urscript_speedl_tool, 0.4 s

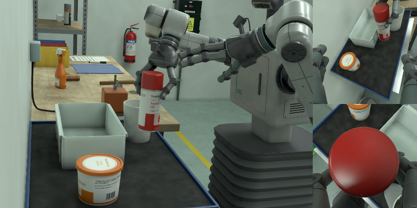R 9 288 1144, -26 84 -47, -88 0 48, 58, tips 0 -38 145, 12 36 147, -12 38 146. L 128 168 932, -67 55 50, 73 37 57, 126, tips 0 75 145, 12 -74 147, -12 -74 147. Camera 1467, 2 27 96, 100 -8 0

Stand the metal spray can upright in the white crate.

speedl(in_tool([0.019, 0.259, -0.088, -0.23, 0.00, 0.36]), a=5) # right
rq_move(168) # right
set_thumb([0.000, 0.000, 0.000]) # right
set_index([0.000, 0.000, 0.000]) # right
set_middle([0.000, 0.000, 0.000]) # right
speedl(in_tool([0.001, 0.000, 0.001, 0.00, 0.00, 0.00]), a=5) # left
rq_move(0) # left
set_thumb([0.000, 0.000, 0.000]) # left
set_index([0.000, 0.000, 0.000]) # left
set_middle([0.000, 0.000, 0.000]) # left
